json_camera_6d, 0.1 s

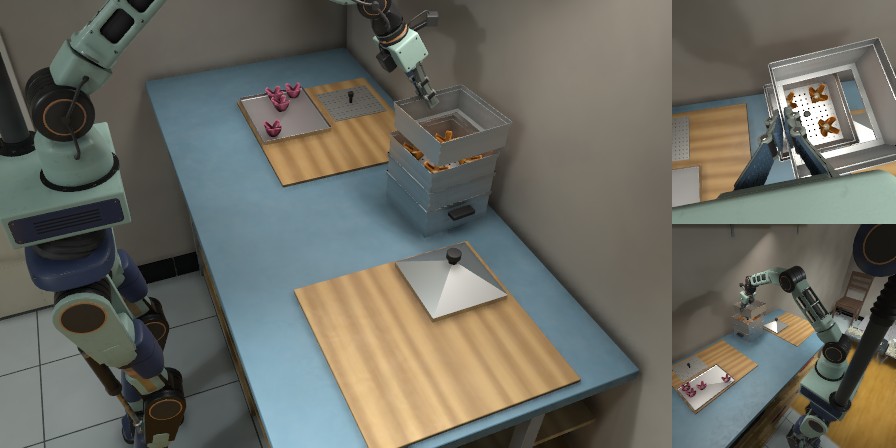R 203 -274 1409, 48 56 67, 45 50 -74, 4. Base. Camera 1822, 0 -76 -65
{"arm": {"position": [0.203, -0.274, 1.409], "rotation": [0.755, -0.656, 0.010, 0.446, 0.502, -0.741], "gripper": 0.004}, "base": [0.000, 0.000, 0.000]}

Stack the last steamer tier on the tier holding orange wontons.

{"arm": {"position": [0.199, -0.282, 1.435], "rotation": [0.745, -0.667, 0.013, 0.455, 0.493, -0.742], "gripper": 0.000}, "base": [0.000, 0.000, 0.000]}
